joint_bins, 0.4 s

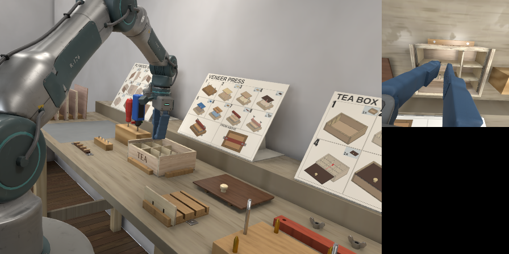R joints 12 45 71 1 65 47, 687 -138 114, -1 1 -100, 86 51 0, 13. Torso joints 168. Base. Camera -380 -326 398, 97 7 -22, 9 -99 9

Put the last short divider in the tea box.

141 90 201 127 92 184 37 128 128 128 128
